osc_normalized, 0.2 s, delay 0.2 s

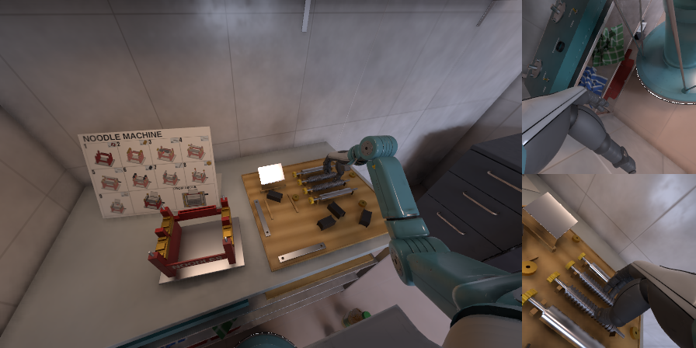R 537 -433 888, 0 0 -100, 100 0 0, 34, tips 15 23 124, 21 72 126, 4 72 126. L 25 337 610, -38 27 -89, -88 21 43, 96, tips 15 12 123, 21 -106 124, 4 -106 125. Base. Head -17 43. Camera 150 -24 1360, 69 -22 -69, -30 -95 0

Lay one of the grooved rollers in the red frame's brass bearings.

[0.000, -0.001, -0.076, 0.000, 0.000, 0.000, 0.30, 0.000, 0.000, 0.000, 0.000, 0.000, 0.000, 0.000, 0.000, 0.000, 0.000, 0.000, 0.000, 0.000, 0.000, 0.000, -1.00, 0.000, 0.000, 0.000, 0.000, 0.000, 0.000, 0.000, 0.000, 0.000, 0.000, 0.000, 0.000, 0.000, 0.000]
